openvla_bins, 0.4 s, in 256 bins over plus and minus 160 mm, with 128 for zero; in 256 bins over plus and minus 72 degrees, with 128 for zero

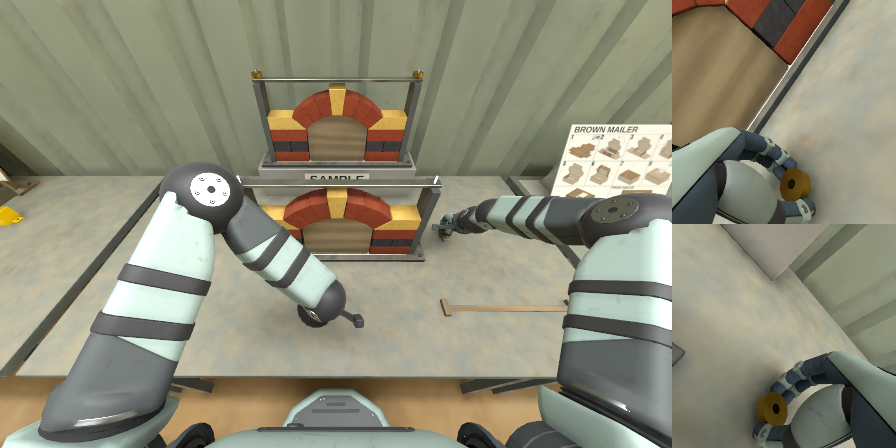R 366 34 762, 1 67 74, 23 -72 65, 28, tips 13 19 104, 20 59 105, 5 59 105, -8 34 56. L -13 202 613, 0 67 75, -12 74 -66, 28, tips 13 -19 104, 20 -60 105, 5 -60 105, -8 -34 56. Base. Head 0 48. Camera 604, 0 -67 -74

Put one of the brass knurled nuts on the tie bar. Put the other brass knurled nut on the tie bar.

128 128 128 128 128 128 28 129 137 126 127 123 127 128 123 127 128 128 125 128 128 128 128 128 128 26 129 119 126 127 132 127 128 131 126 128 128 125 128 128 128 128 128
